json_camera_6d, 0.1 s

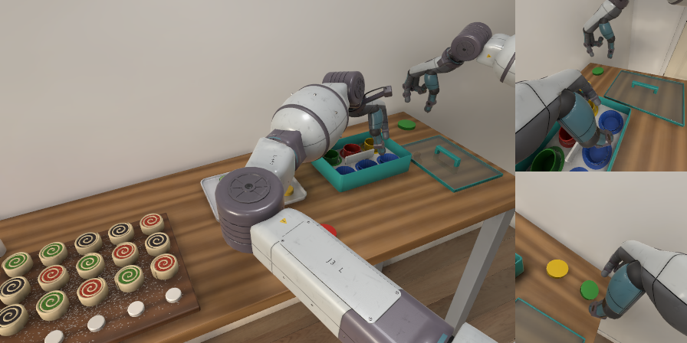R 530 -231 1268, 5 81 58, -47 -49 73, 41, tips 22 15 153, 21 101 155, 9 54 92. L 360 -88 1099, 40 82 40, -38 55 -75, 42, tips 21 -15 153, 21 -101 155, 9 -55 92. Camera 676, -5 -81 -58
{"right": {"position": [0.530, -0.231, 1.268], "rotation": [-0.883, 0.305, -0.356, -0.466, -0.494, 0.734], "gripper": 0.041, "thumb": [0.022, 0.015, 0.153], "index": [0.021, 0.101, 0.155], "middle": [0.009, 0.054, 0.092]}, "left": {"position": [0.360, -0.088, 1.099], "rotation": [0.832, -0.150, -0.535, -0.381, 0.547, -0.745], "gripper": 0.042, "thumb": [0.021, -0.015, 0.153], "index": [0.021, -0.101, 0.155], "middle": [0.009, -0.055, 0.092]}}

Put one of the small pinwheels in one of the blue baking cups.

{"right": {"position": [0.529, -0.231, 1.267], "rotation": [-0.883, 0.306, -0.355, -0.466, -0.494, 0.734], "gripper": 0.041, "thumb": [0.022, 0.016, 0.153], "index": [0.021, 0.100, 0.155], "middle": [0.009, 0.054, 0.093]}, "left": {"position": [0.299, -0.089, 1.088], "rotation": [0.862, -0.092, -0.498, -0.372, 0.552, -0.746], "gripper": 0.042, "thumb": [0.021, -0.015, 0.153], "index": [0.021, -0.101, 0.155], "middle": [0.009, -0.055, 0.092]}}
